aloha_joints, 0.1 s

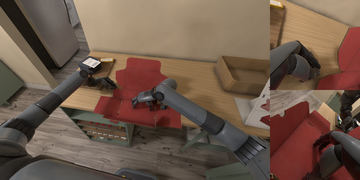R joints 39 32 -55 102 67 -61 -29, 487 45 818, 1 1 -100, 3 100 1, 84, tips 17 -3 124, 28 96 125, 6 99 125, -13 40 67. L joints 15 50 -18 86 98 -51 25, 587 253 835, -14 -85 -50, -96 -2 29, 0, tips 16 -42 123, 24 -53 125, 6 -52 124, -13 -41 62. Torso joints 658. Base. Head 12 50. Camera 123 15 1409, 63 13 -77, 21 -98 0
[0.262, 0.880, -0.321, 1.503, 1.702, -0.892, 0.442, 0.00, 0.016, -0.042, 0.123, 0.024, -0.053, 0.125, 0.006, -0.052, 0.124, -0.013, -0.041, 0.062, 0.673, 0.555, -0.955, 1.774, 1.161, -1.065, -0.498, 0.88, 0.017, -0.003, 0.124, 0.028, 0.096, 0.125, 0.006, 0.099, 0.125, -0.013, 0.040, 0.067, 0.658, 0.000, 0.000, 0.000, 0.207, 0.873]

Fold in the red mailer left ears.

[0.223, 0.895, -0.317, 1.553, 1.742, -0.874, 0.484, 0.08, 0.016, -0.035, 0.123, 0.025, -0.059, 0.125, 0.006, -0.058, 0.125, -0.013, -0.040, 0.065, 0.671, 0.547, -0.966, 1.749, 1.164, -1.064, -0.508, 0.91, 0.017, -0.003, 0.124, 0.028, 0.096, 0.125, 0.006, 0.103, 0.124, -0.013, 0.040, 0.066, 0.657, 0.000, 0.000, 0.000, 0.206, 0.873]
